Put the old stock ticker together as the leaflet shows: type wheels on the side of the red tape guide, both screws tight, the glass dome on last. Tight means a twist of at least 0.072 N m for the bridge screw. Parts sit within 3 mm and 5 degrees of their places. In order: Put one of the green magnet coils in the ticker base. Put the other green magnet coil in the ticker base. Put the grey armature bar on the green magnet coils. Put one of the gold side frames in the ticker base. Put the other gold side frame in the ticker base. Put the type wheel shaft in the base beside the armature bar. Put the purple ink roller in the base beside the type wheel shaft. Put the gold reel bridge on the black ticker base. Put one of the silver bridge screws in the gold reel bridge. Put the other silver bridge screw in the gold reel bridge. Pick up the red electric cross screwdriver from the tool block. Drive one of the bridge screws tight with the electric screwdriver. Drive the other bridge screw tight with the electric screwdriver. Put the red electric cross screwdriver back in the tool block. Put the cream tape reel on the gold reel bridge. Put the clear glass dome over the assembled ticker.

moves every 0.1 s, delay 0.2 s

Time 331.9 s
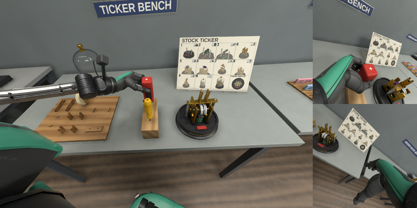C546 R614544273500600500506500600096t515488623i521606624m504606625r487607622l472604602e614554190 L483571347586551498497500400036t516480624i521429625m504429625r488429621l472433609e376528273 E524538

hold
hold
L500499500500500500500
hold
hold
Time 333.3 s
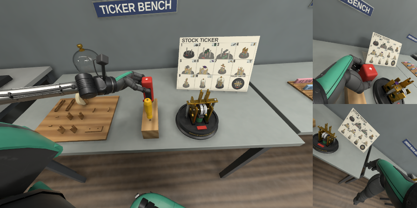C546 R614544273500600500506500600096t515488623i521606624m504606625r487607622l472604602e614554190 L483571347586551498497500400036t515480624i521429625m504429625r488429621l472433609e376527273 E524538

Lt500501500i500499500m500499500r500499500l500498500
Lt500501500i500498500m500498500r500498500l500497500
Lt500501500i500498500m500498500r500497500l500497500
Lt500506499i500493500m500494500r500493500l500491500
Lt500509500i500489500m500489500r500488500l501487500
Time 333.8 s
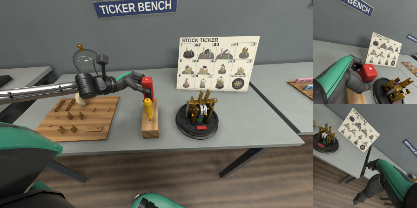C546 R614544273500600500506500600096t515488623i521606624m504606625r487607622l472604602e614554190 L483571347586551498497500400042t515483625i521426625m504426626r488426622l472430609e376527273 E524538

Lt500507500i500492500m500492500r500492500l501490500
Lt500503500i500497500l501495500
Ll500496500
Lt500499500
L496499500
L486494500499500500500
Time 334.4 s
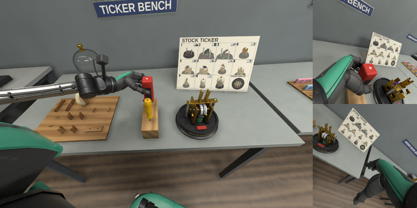C546 R614544273500600500506500600096t515488623i521606624m504606625r487607622l472604602e614554190 L483571347586551498497500400059t515490624i521417625m504417626r488416622l473415609e376527273 E524538

L478490499
L478490500500501501500e499471486
L481492502502501502500e500481489
L483493503502502502500e497497488
L483493502502502501500e495508485
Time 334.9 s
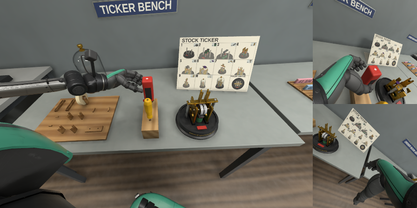C546 R614544273500600500506500600096t515488623i521606624m504606625r487607622l472604602e614554190 L474567347585552497497500400058t515490624i521417625m504417626r488416622l473414609e375518268 E524538

L482494502503504502500
L476499505505508506500
L472502508508512509500
L470505509510514510500
L469506509511514510500t500496500i500504500m500504500r500504500l500504500
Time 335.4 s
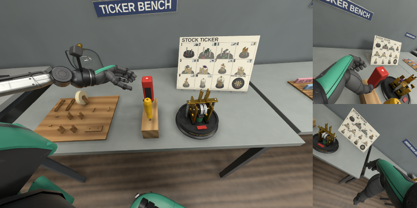C546 R614544273500600500506500600096t515488623i521606624m504606625r487607622l472604602e614554190 L463566349581559492486506401058t515490624i521417625m504417626r488416622l473414609e372525261 E524538

L469506508511514511500t500490500i500509500m500510500r500509500l500510500
L469506508511514511500t500488500i500512500m500512500r500512500l500512500
L469506509511514511500t500499500i500501500m500501500r500506500l500505500
L469506509511514511500t501488498i500506499m500503499r500505500l500504500
L469506509511514511500t500499500i500504500m500504500
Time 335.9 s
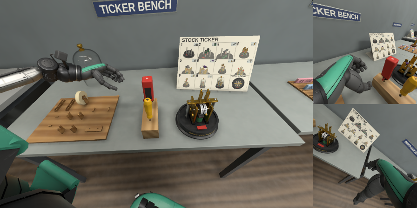C546 R614544273500600500506500600096t515488623i521606624m504606625r487607622l472604602e614554190 L447569353566574487461520410039t515480625i521427626m504427626r488427622l473426609e372530262 E524538

L469506508510514510500t500497500
L469506508510514510500t500493498i500504499m500503499
L470506508510514511500t500501500i500501500m500501500
L469506508511514511500t500501501i500499500
L470506508511514511500
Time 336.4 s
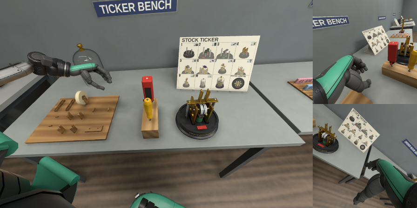C546 R614544273500600500506500600096t515488623i521606624m504606625r487607622l472604602e614554190 L431573358549586488436526427026t516473623i521432625m504431625r488430622l472428609e373532266 E524538

L469507508510514510500
L470506507510514511500
L469507507510514511500
L470507507511513511500
L469507507511513510500
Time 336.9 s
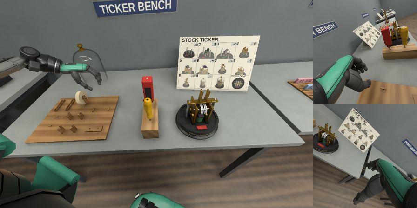C546 R614544273500600500506500600096t515488623i521606624m504606625r487607622l472604602e614554190 L415576362530595495417524450030t515476625i521430625m504431626r488430622l472428609e375532272 E524538

L469507507511514511500
L469507507510514511500
L470508507510514511500
L469509507510514511500
L470510506510514510500
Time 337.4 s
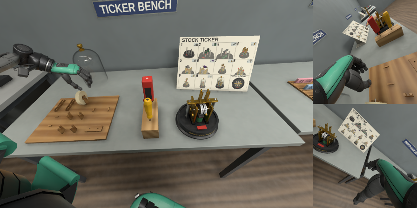C546 R614544273500600500506500600096t515488623i521606624m504606625r487607622l472604602e614554190 L399580366513599509404515476030t515476625i521430625m504431626r488430622l472428609e377532277 E524538

L471510506510513510500
L475511505509511509500
L482511503506508507500
L489510502504505504500
L494506501
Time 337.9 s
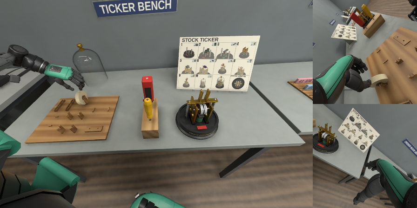C546 R614544273500600500506500600096t515488623i521606624m504606625r487607622l472604602e614554190 L385586369502597523400502497030t515476625i521430625m504431626r488430622l472428609e379532282 E524538

L497502501501501501500
hold
L500500500
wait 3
L501505500500499500500
L501512501
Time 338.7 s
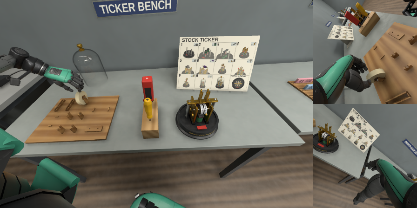C546 R614544273500600500506500600096t515488623i521606624m504606625r487607622l472604602e614554190 L384588370500597524400500500030t515476625i521430625m504431626r488430622l472428609e380532282 E524538

L501517500500499501500
L501518500
L501515500
L500511500
hold
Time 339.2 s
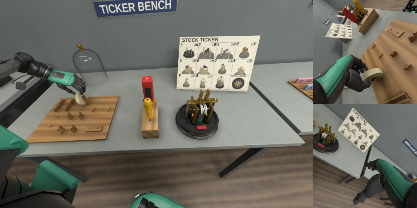C546 R614544273500600500506500600096t515488623i521606624m504606625r487607622l472604602e614554190 L384594370499597524400500499030t515476625i521430625m504431626r488430622l472428609e380533283 E524538

hold
L500500500
Lt500494500i500504500m500506500r500505500l500505500
hold
Lt500494500i500504500m500506500r500505500l500505500
Lt500495500i500504500m500506500r500505500l500505500
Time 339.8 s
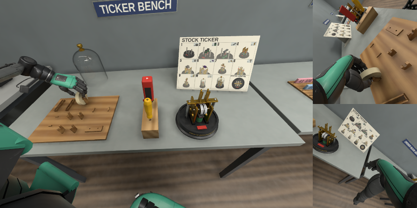C546 R614544273500600500506500600096t515488623i521606624m504606625r487607622l472604602e614554190 L384596370499597525400500499025t515473625i521432625m504434626r488432622l472430609e380533283 E524538

Lt500495500i500504500m500506500r500505500l500505500
Lt500500499i500505500m500501499r500505500l500505500
Li500505500r500505500l500505500
Lt500495499i500500499m500503499r500501500l500505500
Lt500488497i500502499m501505499r500501499
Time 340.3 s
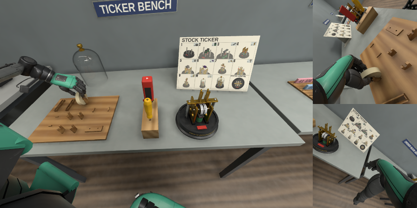C546 R614544273500600500506500600096t515488623i521606624m504606625r487607622l472604602e614554190 L384596370499597525400500499017t515470625i521438626m504438626r488439622l472438609e380533283 E524538

Lt501481495i500505498m501506498r500502499
Lt502479494i500508498m501507498
Lm500507497
Lt501481494
Lm500508497r500504499
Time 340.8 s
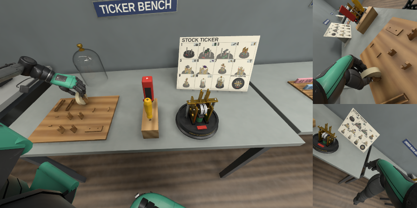C546 R614544273500600500506500600096t515488623i521606624m504606625r487607622l472604602e614554190 L384596370499597525400499499014t515468625i521438625m504439626r487439622l472443609e380533283 E524538

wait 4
L501500500
hold
hold
L501488500
L501474500
L501458500
L503449499
